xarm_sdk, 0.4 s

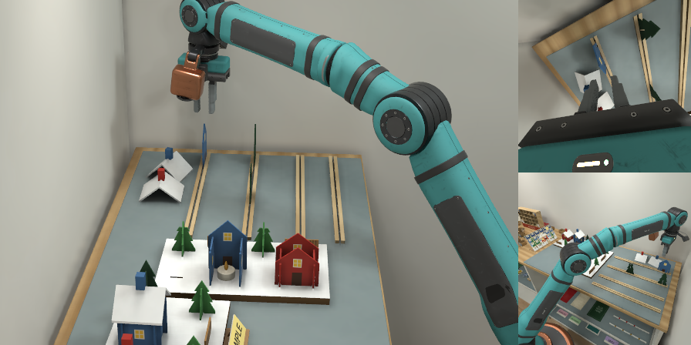R 619 -725 162, 0 1 -100, -91 42 0, 24. Base. Camera 916 1109 893, -21 -88 -44, -98 22 2
arm.set_servo_cartesian([619.1, -725.3, 161.6, 179.9, 0.4, -114.9])
arm.set_gripper_position(187)
base.move(0.0, 0.0, 0.0)

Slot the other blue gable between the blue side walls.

arm.set_servo_cartesian([617.1, -745.9, 136.3, 179.8, -0.1, -104.9])
